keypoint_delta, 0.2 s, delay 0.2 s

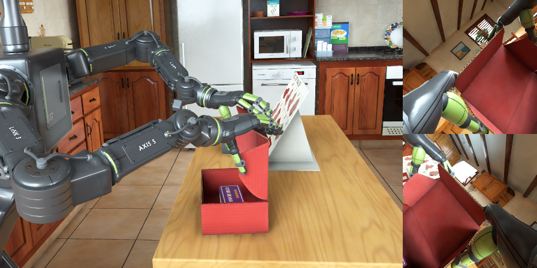R 116 316 990, 58 77 27, 59 -62 51, 96, tips 19 -11 123, 21 106 124, 4 106 125, -13 107 122, -28 104 102. L 122 312 1193, 59 77 -25, -59 62 51, 96, tips 19 11 123, 21 -104 125, 4 -106 126, -12 -107 122, -28 -104 102. Base. Camera 518, -1 27 96, 100 4 0

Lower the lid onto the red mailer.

R514487525465506478460541515t500502500i500500500m500500500r500500500l500500501 L512487473468507523462541485t500500500i500499500m500500500l500499500 B500500500
